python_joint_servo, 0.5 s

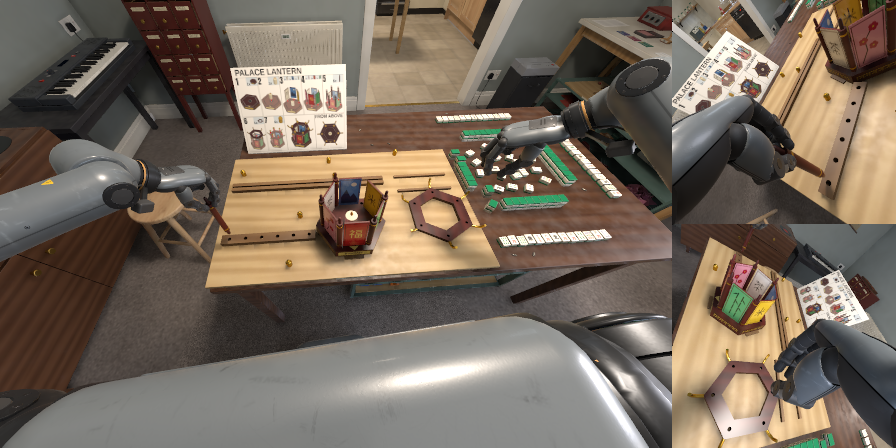R joints -13 76 27 109 107 -80 -45, 451 -442 268, 1 0 -100, 57 82 1, 11, tips 17 33 123, 25 60 125, 6 60 124, -13 40 67. L joints 24 92 -35 128 84 -42 2, 505 258 198, 0 1 -100, -74 68 1, 6, tips 17 -35 122, 24 -57 124, 6 -59 124, -13 -42 57. Torso joints 646. Base. Head -8 58. Camera 118 -10 647, 53 -8 -84, -14 -99 0
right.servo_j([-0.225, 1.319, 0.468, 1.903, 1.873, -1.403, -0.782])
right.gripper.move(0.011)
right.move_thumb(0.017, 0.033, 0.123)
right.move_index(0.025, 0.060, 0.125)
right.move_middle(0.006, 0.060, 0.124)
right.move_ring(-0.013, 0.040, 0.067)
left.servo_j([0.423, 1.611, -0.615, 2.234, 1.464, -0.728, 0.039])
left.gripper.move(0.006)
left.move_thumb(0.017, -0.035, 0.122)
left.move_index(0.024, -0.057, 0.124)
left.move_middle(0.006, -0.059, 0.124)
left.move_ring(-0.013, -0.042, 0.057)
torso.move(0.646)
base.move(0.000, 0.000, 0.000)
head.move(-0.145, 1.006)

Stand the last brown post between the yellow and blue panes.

right.servo_j([-0.226, 1.318, 0.468, 1.903, 1.873, -1.403, -0.782])
right.gripper.move(0.010)
right.move_index(0.024, 0.060, 0.125)
left.servo_j([0.659, 1.173, -0.793, 2.172, 0.873, -1.082, 0.695])
left.gripper.move(0.000)
left.move_thumb(0.019, -0.051, 0.117)
left.move_index(0.023, -0.049, 0.121)
left.move_middle(0.006, -0.051, 0.120)
left.move_ring(-0.013, -0.041, 0.057)
base.move(0.000, 0.000, -0.001)
